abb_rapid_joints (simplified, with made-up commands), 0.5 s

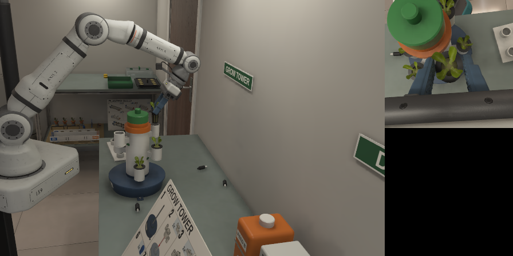R joints -42 35 79 6 100 10, 413 342 1105, -48 -29 -83, -51 86 -1, 38. Torso joints 527. Base. Camera 899 -809 1509, -26 90 -36, 95 30 6
MoveAbsJ [-41.5,35.0,78.6,5.6,100.1,10.0], v10, fine, tool0;
g_MoveTo 37.7;
Set_torso [527.5];
Set_base [0.0,0.0,0.0];

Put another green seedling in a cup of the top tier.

MoveAbsJ [-41.3,36.8,82.8,5.3,94.2,9.2], v100, fine, tool0;
g_MoveTo 36.9;
